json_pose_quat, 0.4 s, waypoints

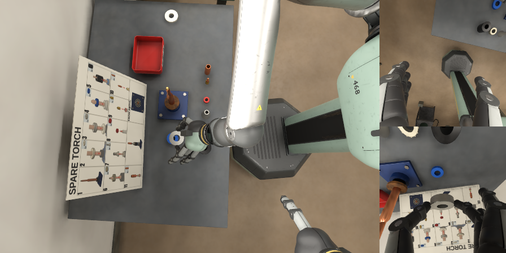R 588 14 153, 57 -5 -82, 14 99 4, 45, tips 0 -33 145, 23 77 145, 0 29 147, -23 79 145. L 339 277 345, 0 0 -100, 0 -100 0, 126, tips 0 76 145, 23 -74 147, 0 -74 147, -23 -74 147. Base. Camera 556 78 880, -1 -14 -99, -100 9 0
{"right": {"position": [0.588, 0.014, 0.153], "rotation": [0.299, 0.074, 0.951, -0.001], "gripper": 0.045, "thumb": [0.000, -0.033, 0.145], "index": [0.023, 0.077, 0.145], "middle": [0.000, 0.029, 0.147], "ring": [-0.023, 0.079, 0.145]}, "left": {"position": [0.339, 0.277, 0.345], "rotation": [0.000, -1.000, 0.000, 0.001], "gripper": 0.126, "thumb": [0.000, 0.076, 0.145], "index": [0.023, -0.074, 0.147], "middle": [0.000, -0.074, 0.147], "ring": [-0.023, -0.074, 0.147]}, "base": [0.000, 0.000, 0.000]}

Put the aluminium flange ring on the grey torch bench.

{"right": {"position": [0.582, 0.069, 0.067], "rotation": [0.300, 0.079, 0.951, 0.014], "gripper": 0.030, "thumb": [0.000, -0.025, 0.143], "index": [0.023, 0.078, 0.145], "middle": [0.000, 0.018, 0.144]}}
